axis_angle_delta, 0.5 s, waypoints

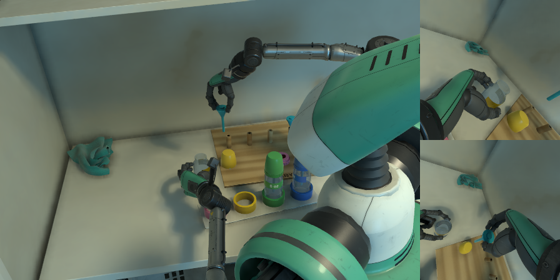R 590 -277 239, 1 -1 -100, 100 8 1, 30, tips 14 24 124, 23 68 126, 6 70 126, -10 43 56, -22 42 51. L 590 -161 71, 40 -85 -34, -90 -43 1, 56, tips 15 -9 125, 24 -79 125, 7 -81 125, -10 -40 66, -21 -39 60. Base. Camera -126 545 883, 56 -60 -57, -76 -65 -6

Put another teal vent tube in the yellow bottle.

right position: -0.4 10.6 -0.8; rotation: 0.22 0.21 0.95 1.4; gripper: 1.5; thumb: 0.1 0.7 -0.1; index: -0.1 -0.4 -0.1; middle: 0.0 -0.5 -0.2; ring: 0.0 0.0 0.0; little: 0.0 0.0 0.0
left position: 0.0 0.0 0.0; gripper: 3.5; thumb: 0.0 -1.1 -0.1; index: 0.0 0.8 0.0; middle: 0.0 0.7 -0.1; ring: 0.0 0.0 0.0; little: 0.0 0.0 0.0
base: 0.0 0.0 0.0
